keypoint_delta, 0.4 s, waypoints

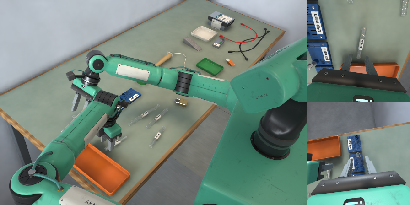R -209 801 776, -30 87 -40, -80 0 60, 40. L -90 863 680, 0 100 0, 67 -1 -74, 40. Camera 900, 7 68 73, 100 -10 0

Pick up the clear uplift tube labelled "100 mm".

R501501501499499499499500499 L500523497474501532527501473
